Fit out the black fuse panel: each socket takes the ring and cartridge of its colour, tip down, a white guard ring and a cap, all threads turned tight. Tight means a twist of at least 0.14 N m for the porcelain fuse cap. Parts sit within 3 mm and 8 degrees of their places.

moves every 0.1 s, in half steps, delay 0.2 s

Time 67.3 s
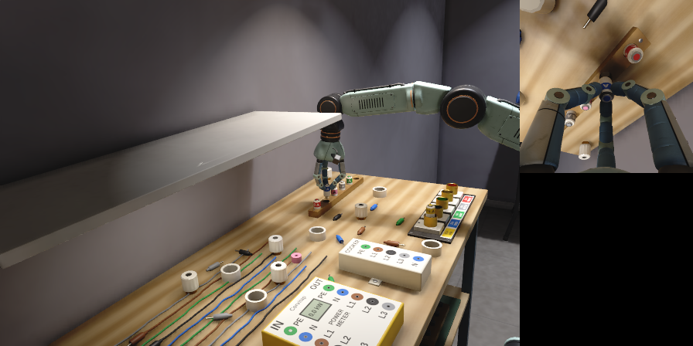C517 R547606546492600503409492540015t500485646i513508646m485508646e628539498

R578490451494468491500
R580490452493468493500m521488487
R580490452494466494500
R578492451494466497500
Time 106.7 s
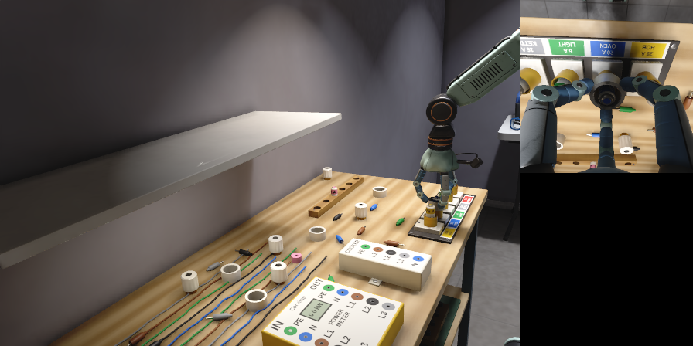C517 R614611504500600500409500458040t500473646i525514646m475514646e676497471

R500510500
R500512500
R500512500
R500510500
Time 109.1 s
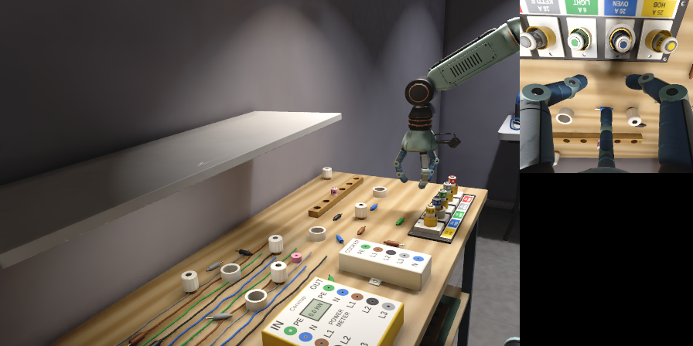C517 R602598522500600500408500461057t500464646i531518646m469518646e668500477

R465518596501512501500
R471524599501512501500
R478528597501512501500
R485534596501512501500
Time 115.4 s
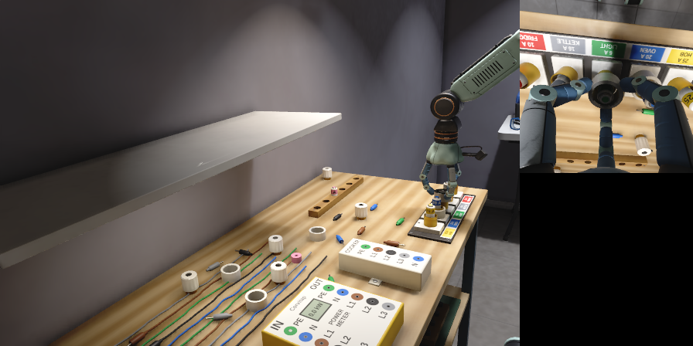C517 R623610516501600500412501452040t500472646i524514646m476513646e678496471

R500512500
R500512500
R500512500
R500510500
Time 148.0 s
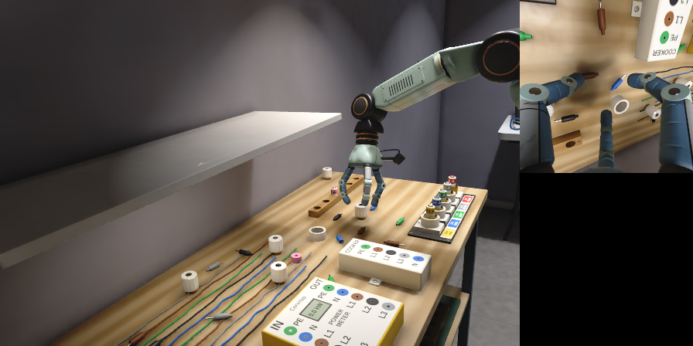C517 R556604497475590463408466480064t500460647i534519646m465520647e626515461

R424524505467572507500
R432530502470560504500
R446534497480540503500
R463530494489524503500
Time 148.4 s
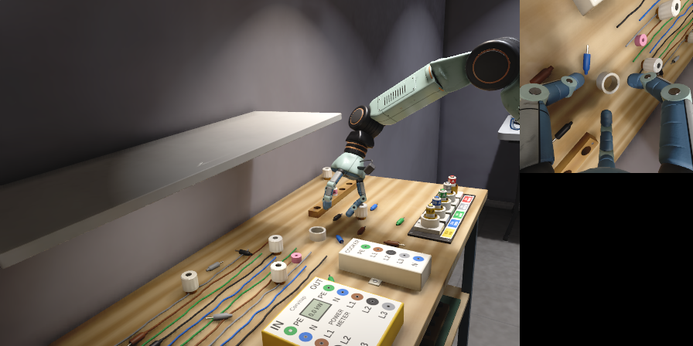C517 R538608499451580465415465539064t500460647i534519646m465520647e622519465

R483518494
R496504499499502501500
R500500500
hold
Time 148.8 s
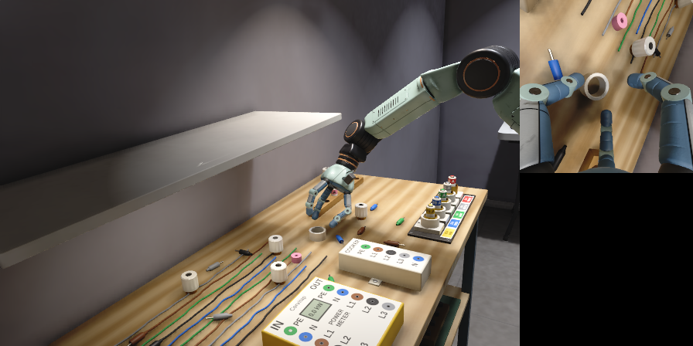C517 R531612498445577467422468554064t500460647i534519646m465520647e619521465

R499506499
R492516494
R486524491501500499500
R485526490
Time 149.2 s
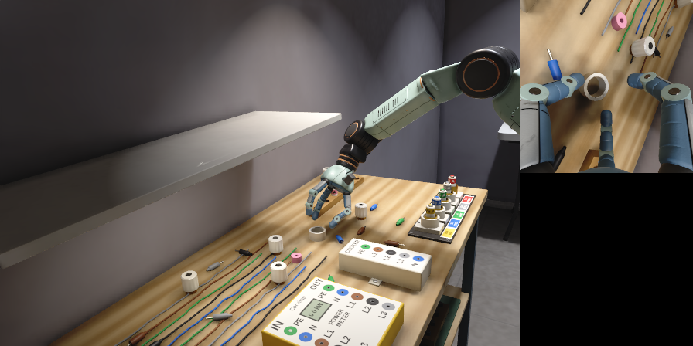C517 R531613498445576467423468554064t500460647i534519646m465520647e619522466

R486522491
R490514493
R494508497
hold
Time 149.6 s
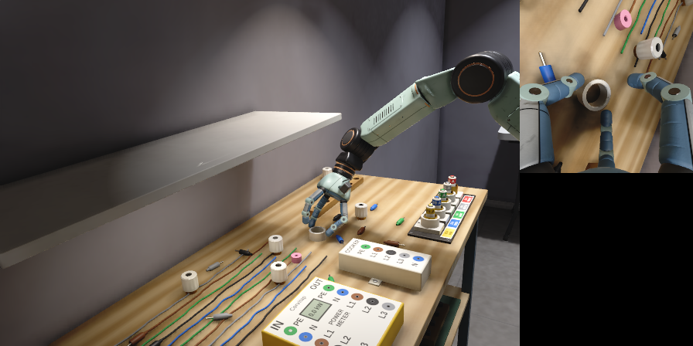C517 R528618496445577467422468554064t500460647i534519646m465520647e616524466

hold
hold
Rt500506500i496498501m505497500
hold
Rt500506500i496498500m505497500
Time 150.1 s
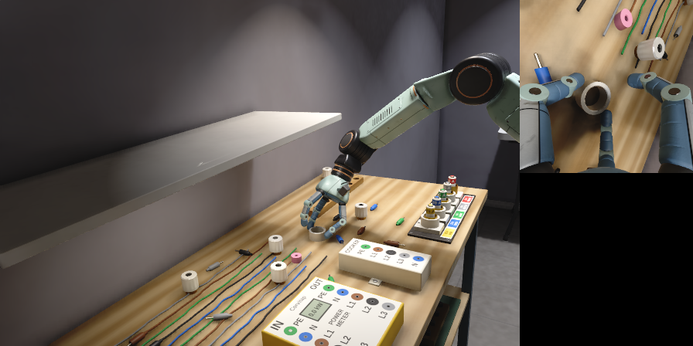C517 R527619496445577467422468554062t500461647i533519646m466520647e616524466

Rt500506500i495497500m505497500
Rt500505498i494497498m506497498
Rt500510497i488493496m513492496
Rt500515494i483490492m519488491
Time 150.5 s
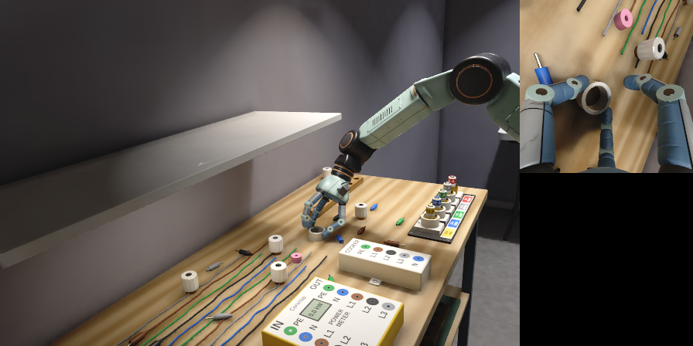C517 R527619496445577467422468554050t500467647i527516647m471518647e616524466

Ri485491494m518486492
R506490503t500516495i490494496m516484492
R518466507t500515496i497498500m511482494
R541452516499498499500t500512497i502502502m507483496
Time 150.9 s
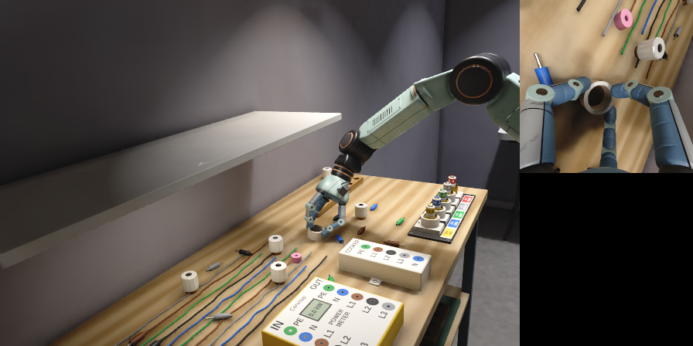C517 R527619496445577467422468554034t500469646i512507640m478520645e616524466

R568458526499496496500t500509498i507504504m503485498
R589470536499496496500t500507498i509505504m501487498
R597478539499496496500t500506498i509505503m501490498
R597482539499496496500t500505499i507504503m502493499
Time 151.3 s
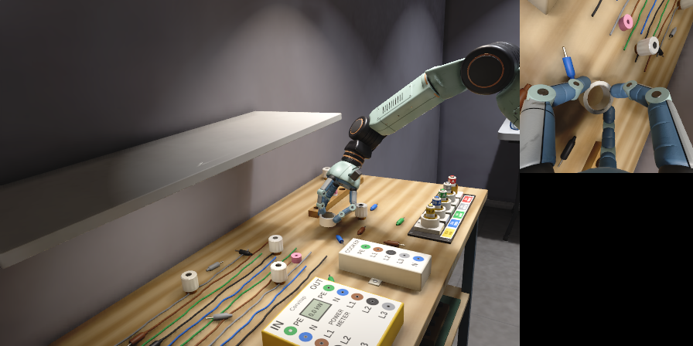C517 R541609501447578465421470553038t500468647i515509643m474518647e624518465

R596484540499498496500t500504499i505503502m503495499
R597486539t500505498i502501500m505494498
R599484540497500497500m505494498
R597484539m506493498
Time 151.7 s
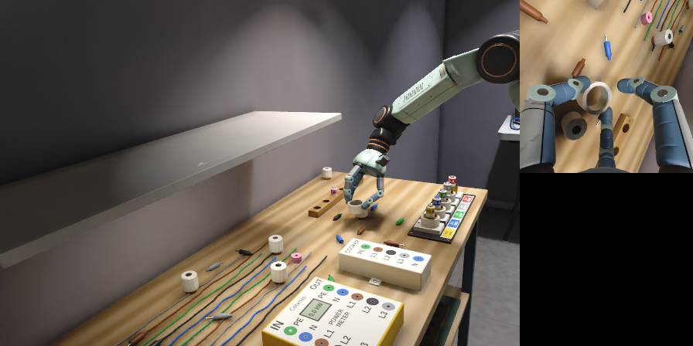C517 R563606510449578464420472552045t500468647i522513645m471517647e633514466

R597482539t500508498i496498499m510491497
R599482540499500499500t500513497i491495497m515488494
R597484539t500517494i487492494m520485491
R596484540497502500500t500514495i492495496m515485493
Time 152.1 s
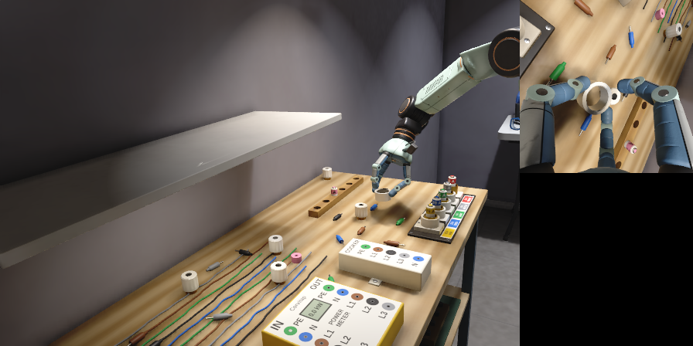C517 R584602518449578463420473553041t500468647i519511644m473518647e641511468

R596484540t500510497i501501501m509486496
R597484539500502500500t500507498i507505504m504487497
R597484539501502501500t500505499i509505504m502489498
R596484537t500504499i508504503m501492499
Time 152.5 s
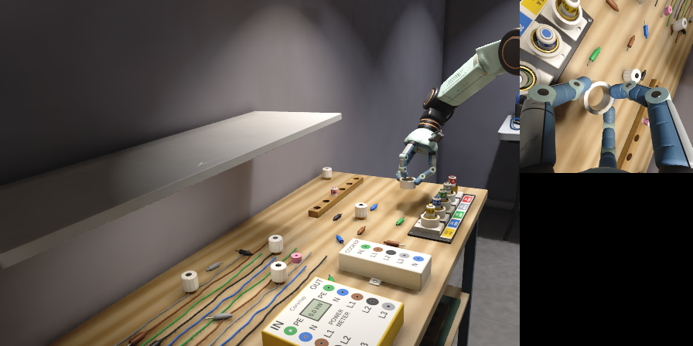C517 R606598527448577463421473555037t500469647i514508642m474519647e648511472

R596484537501500501500t500504499i506503502m502494499
R597486539503500503500t500503499i505503501m503495499
R594490539504500504500m503496499
R580502533t500504499i501501500m505495498
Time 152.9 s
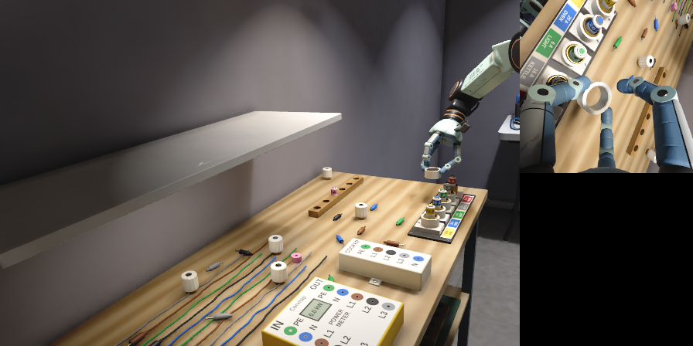C517 R624595534446577465422471555045t500468647i522512645m471517647e654512475

R556520523503500500500t500507498i496498499m508492497
R530526513t500511497i492495497m513490495
R510514504t500513496i490494496m514489494
Rt500511496i494497498m512489495
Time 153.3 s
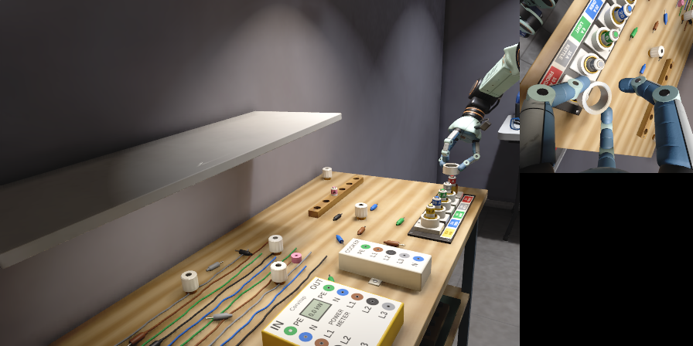C517 R640597541445576466422468554043t500468647i520512644m472517647e662516482

Rt500508498i501501501m507489497
Rt500506498i505503502m504490498
R500502500t500504499i507504503m501492499
R500506500t500503499i506504502m501494499
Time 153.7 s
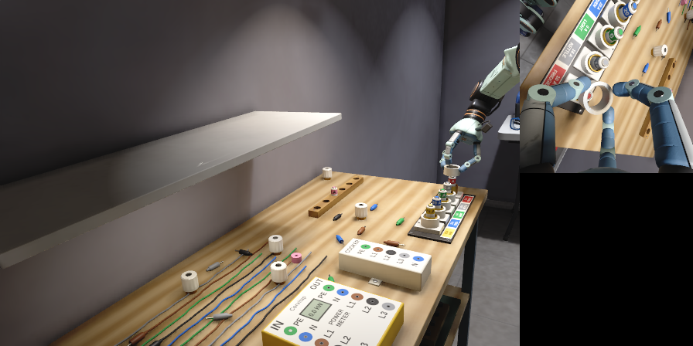C517 R640598541445577466422468554040t500468647i517510643m473518647e662517482

R503510500i505503501m502495499
R503512500t500505498i501500500m506494498
R501512501t500508498i496497499m510491497
R500512500t500512496i490494496m515489494
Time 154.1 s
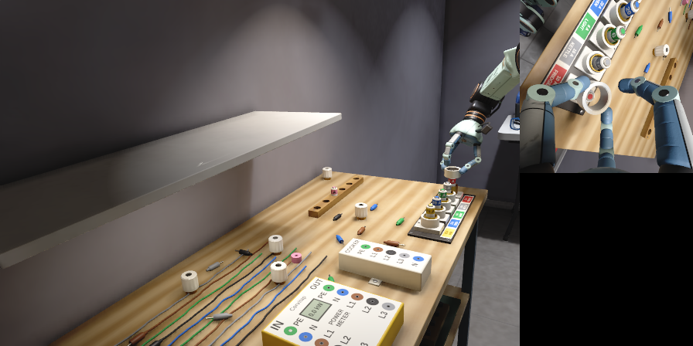C517 R641599541445577466422468554046t500468647i523514645m471517647e662517482

R500512500t500515495i488493494m518486492
R501510501t500513496i494497497m513487494
R501510501t500509497i502501501m507487496
R503512500t500507498i507504504m503489498
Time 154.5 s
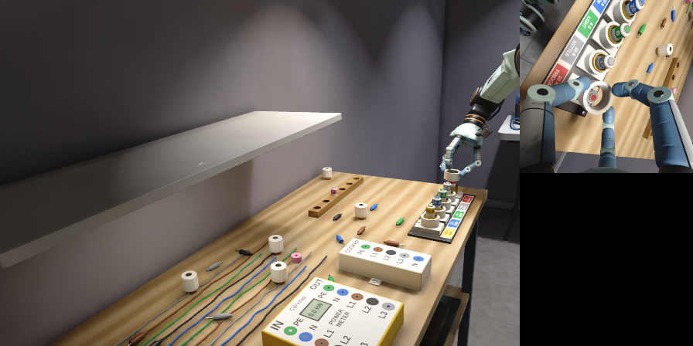C517 R641602541445577466422468554035t500469646i513507641m475519646e662518483

R501512499t500505499i508505504m501490499
R501510501t500505499i507504503m501493499
R501510501t500504499
R501512501
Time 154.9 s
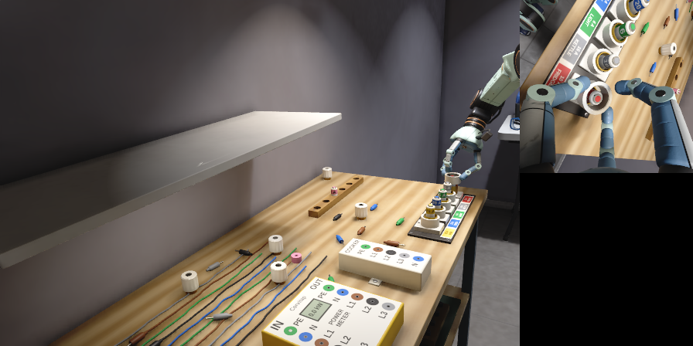C517 R641604541445577466422468554043t500468647i520512645m472517647e663519484

R501512499t500507498i499499499m507493497
R500510500t500509497i496498498m510491496
R500510500i495497498m510491496
R500512500t500510497i495497498m511489496
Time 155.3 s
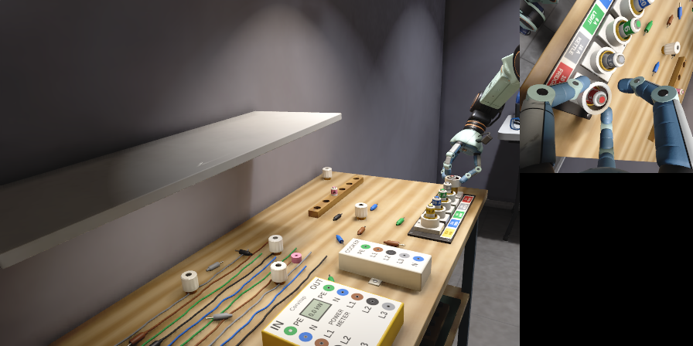C517 R642607541445577466422468554043t500468647i521512645m472517646e663519485

R500512500t500510497
R500512500m510489496
R500510500t500508498i501501501m507489497
R500510500t500507498i503502501m505490497
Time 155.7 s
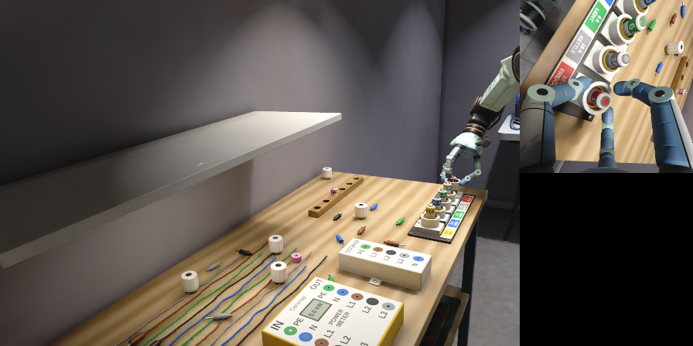C517 R642610541445577466422468554039t500468646i516509643m473518646e663520486

R500510500t500506499i504503502m504491499
R500512500t500505499i504503502m503492499
R500512500t500506498i502501501m505492498
R500512500t500505498i502501500m505493498
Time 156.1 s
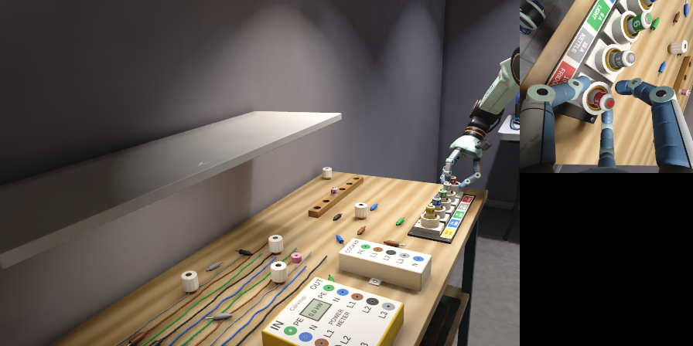C517 R641612541445577466422468554043t500468647i520512645m471517647e663521487

Ri502501500m504494498
Rm505494498
Rt500508498i497498499m509491497
Rt500513496i491495496m514488494
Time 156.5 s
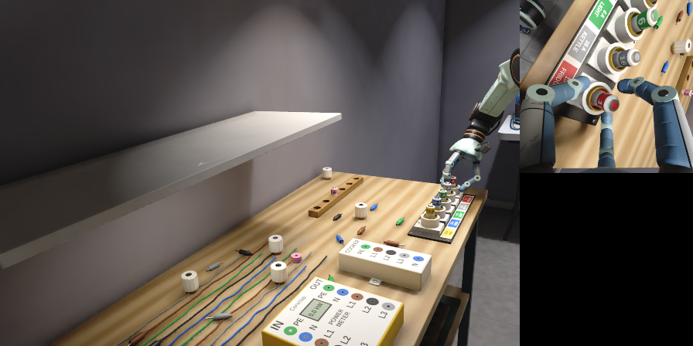C517 R641613541445577467422468554045t500468646i522513645m471517647e663522487

Ri490494496m516487494
R500500500501498501500t500505499i499499500m506494498
R500500500503496503500t500498500i507504503m497499500
R500500500503494503500t500496500i510506503m495500500
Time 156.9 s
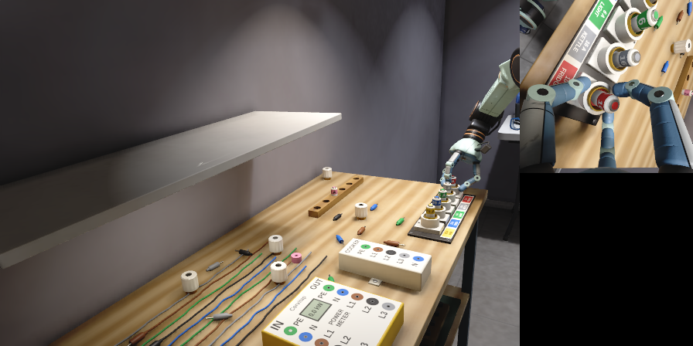C517 R641613541445577467422468554037t500469646i514508642m474519647e663522487

R500500500504494501500t500495500i510506502m494501500
R500498500504496501500t500492500i512507502m493503500
R500494500t500495500i510506501m495502500
R499472499i508504501
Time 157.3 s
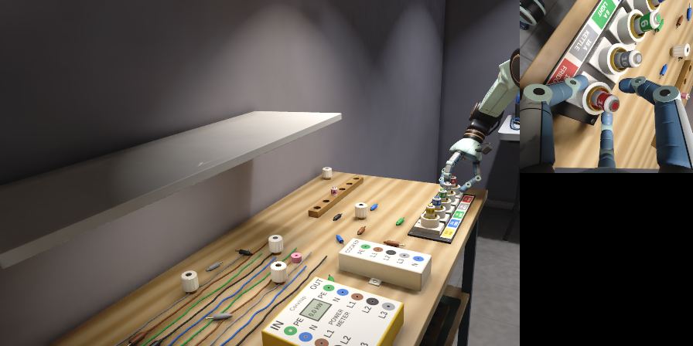C517 R641613541445577467421465550054t500462647i526515645m468520647e663522487

R494446497500498500500
R475436489501492496500m500499500
R451440476503484492500i501501500
R432454463503476489500
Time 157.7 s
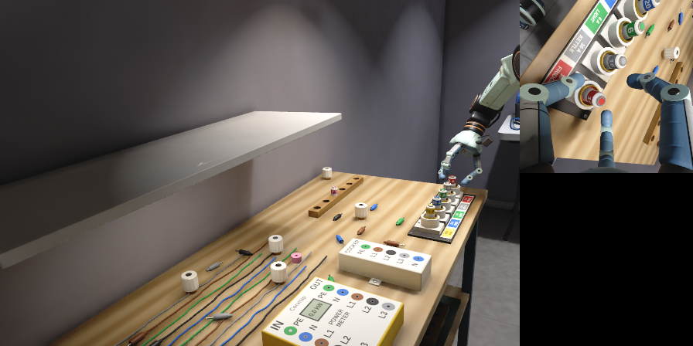C517 R639604540447577466419465547064t500460647i534519646m465520647e661518483

R423470456504472487500
R421484451507470487500
R421490446509468486500
R424494443510468487500
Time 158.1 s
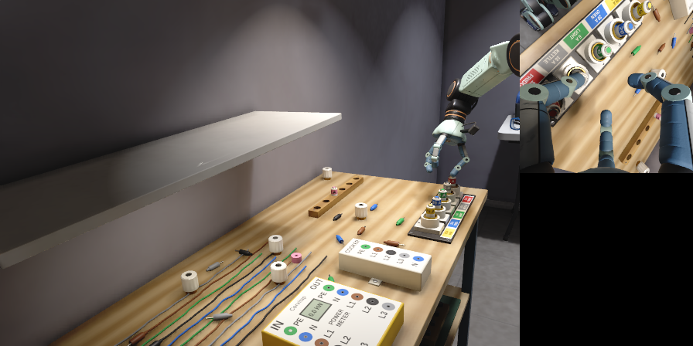C517 R624597531462583460408472529064t500460647i534520646m465520647e652512474

R425498444511468489500
R428502447511468492500
R427504449511468492500
R425504450511468494500
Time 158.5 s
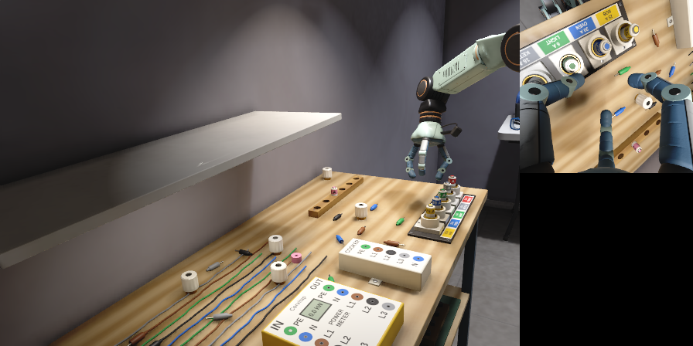C517 R608596518480589460402479503064t500460647i534520646m465520647e644509465

R425504450513466496500
R427504451513466496500
R427504451514468497500
R427504451514468500500
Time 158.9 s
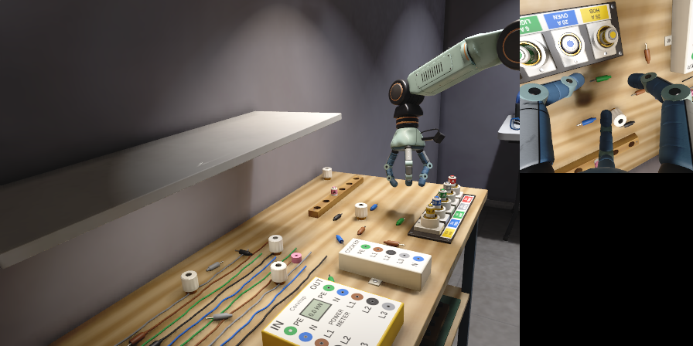C517 R592598508494594465404485476064t500460647i534520646m465520647e637508459

R425504447514466500500
R425506447514468500500
R425506450516468502500
R424504449516468504500
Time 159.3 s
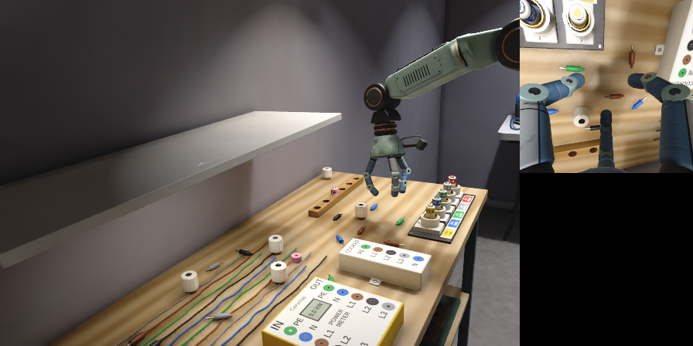C517 R576599497503597476413490452064t500460647i534520646m465520647e631508454

R423504447514468506500
R423506447514468506500
R421506446517468506500
R421506446516470507500
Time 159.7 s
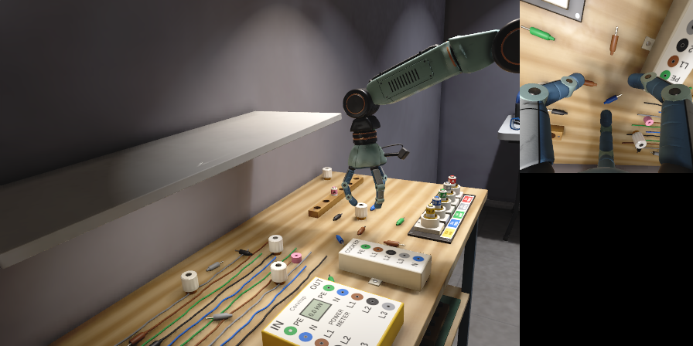C517 R559600486505599488428495431064t500460647i534520646m465520647e625509449

R421506443514470509500
R417506441515470510500
R416506440517470511500
R413506440517470511500
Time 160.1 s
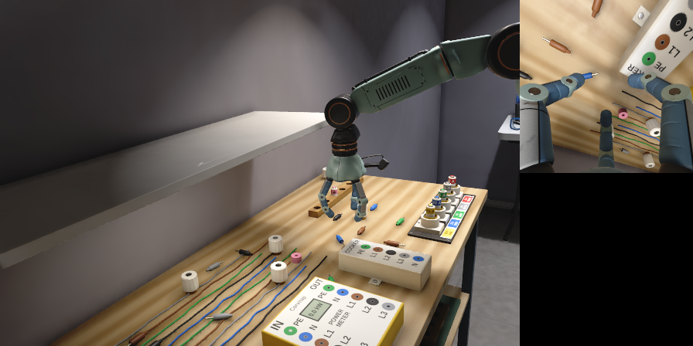C517 R541601474501600501446501416064t500460647i534520646m465520647e618511444

R413506440517470514500
R411506439517472514500
R413508437515472516500
R411512439515474516500
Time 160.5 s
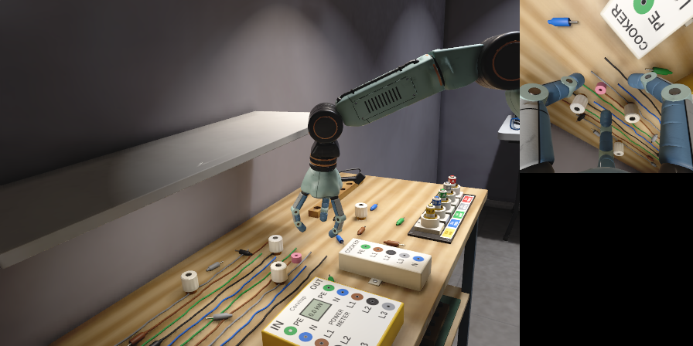C517 R521603461490599513466509406064t500460647i534520646m465520647e610516438

R414514441515476516500
R431522453511480514500
R455530469507486510500
R477522486504494507500
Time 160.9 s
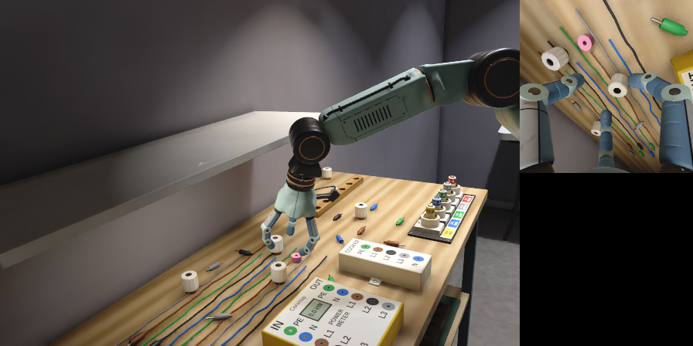C517 R503606449477595520483517403064t500460647i534520646m465520647e601522432

hold
R500500500
hold
hold
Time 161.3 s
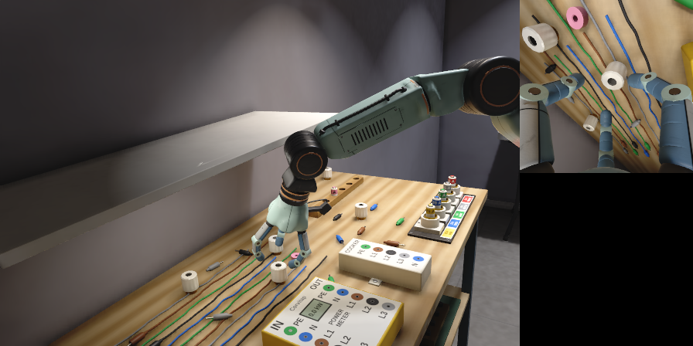C517 R500609447474594522485518403064t500460647i534520646m465520647e600524431

hold
hold
R501500501
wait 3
R501508499t500505500i496498500m505498500
R503518497
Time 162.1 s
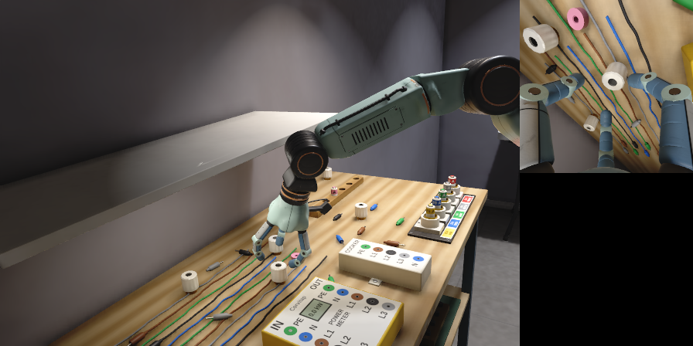C517 R500609447474594521485518403064t500460647i534520646m465520647e600524431

R503528497t500505500i496498500m505498500
R500532497t500501500i499499500m502499500
R500528500t500505499i494496499m507496498
R500520500t500502500i498499500m501499500
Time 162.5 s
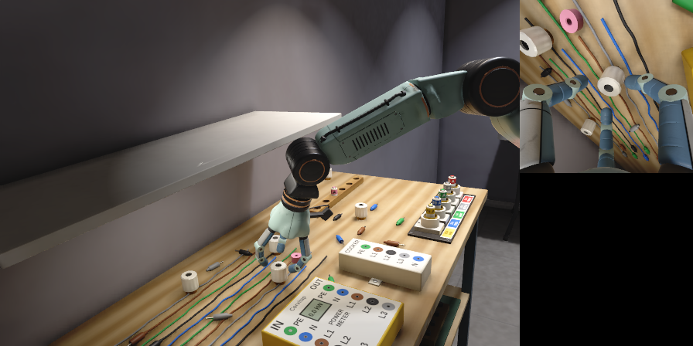C517 R500614446474594521485518403054t500465647i530518646m470518647e599525431

R500512500t500506499i494496499m507496498
R500506500t500499501i501500501m498501501
hold
hold
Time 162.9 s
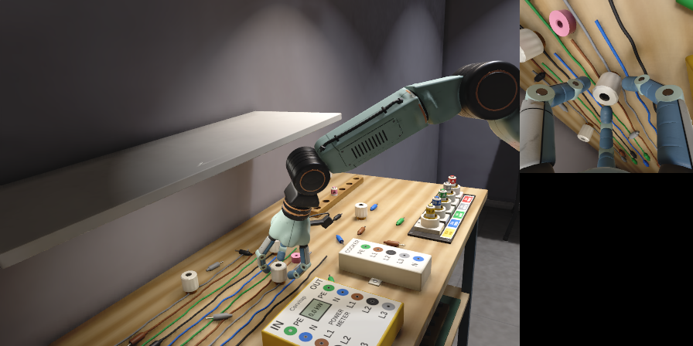C517 R500617446474594521485518403044t500469646i526515646m475515646e598526431

R500500500t500505500i496498500m504498500
Rm504497500
Rt500506500i495498500m504497500
Rt500506500i496498500m504497500
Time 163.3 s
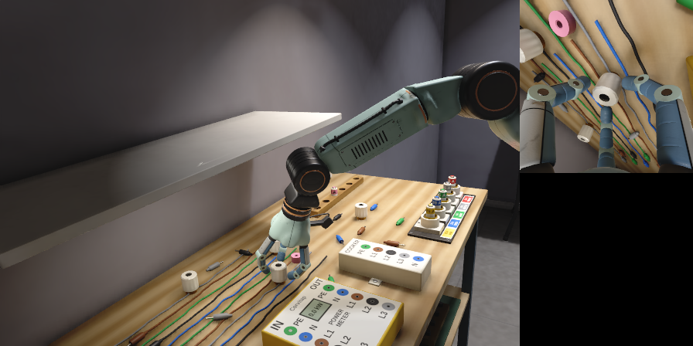C517 R500617447474594521485518403042t500471647i525514647m475515647e598526431

Rt500506500i496497500m504498500
Rt500506500i496497500m505498500
Rt500504498i496497498m505497498
Rt500511495i487492493m514491493
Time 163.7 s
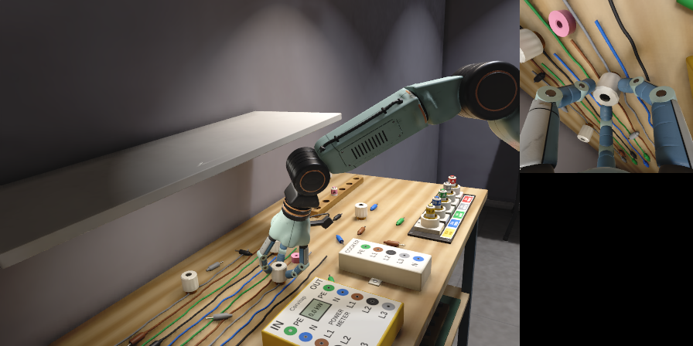C517 R500617447474594521485518403034t500476648i522513647m477513647e598526431

Rt500518491i478487487m522486487
Rt500520490i476486486m524486486
R501496501500498500500t500519491
R513476507500496497500t500516493i480489490m520488490
